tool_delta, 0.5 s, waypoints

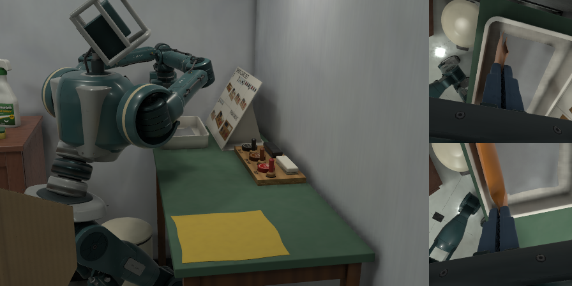R -180 439 1874, 1 100 1, 98 -1 18, 2. L -213 440 2073, 0 100 0, 98 0 18, 2. Base. Camera 584, 0 29 96, 100 -1 0

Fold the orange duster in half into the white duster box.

R500523526500500500498 L499522524500501500498 B500500500
